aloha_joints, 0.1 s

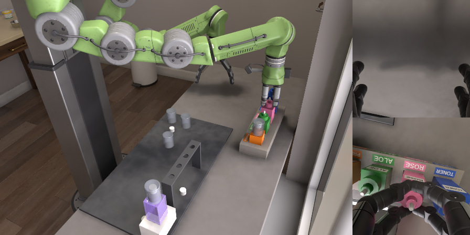R joints -22 67 1 34 135 127 63, 666 42 861, 0 0 -100, -8 100 0, 0, tips 19 -4 145, 18 5 144, -18 7 144, -18 -5 144. L joints 13 -37 88 63 127 152 -62, 427 233 818, 3 -17 -99, 98 17 0, 126, tips 18 74 147, 18 -74 147, -18 -74 147, -18 74 147. Torso joints 598. Base. Camera 687 -863 1453, -31 74 -59, 94 34 -6
[0.226, -0.645, 1.540, 1.103, 2.220, 2.657, -1.086, 1.00, 0.018, 0.074, 0.147, 0.018, -0.074, 0.147, -0.018, -0.074, 0.147, -0.018, 0.074, 0.147, -0.388, 1.166, 0.017, 0.590, 2.359, 2.209, 1.096, 0.00, 0.019, -0.004, 0.145, 0.018, 0.005, 0.144, -0.018, 0.007, 0.144, -0.018, -0.005, 0.144, 0.598, 0.000, 0.000, 0.000]

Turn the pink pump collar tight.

[0.226, -0.645, 1.540, 1.103, 2.220, 2.657, -1.086, 1.00, 0.018, 0.074, 0.147, 0.018, -0.074, 0.147, -0.018, -0.074, 0.147, -0.018, 0.074, 0.147, -0.387, 1.169, 0.022, 0.581, 2.359, 2.208, 1.034, 0.00, 0.019, 0.003, 0.141, 0.018, -0.007, 0.138, -0.018, -0.007, 0.138, -0.018, 0.009, 0.138, 0.598, 0.000, 0.000, 0.000]
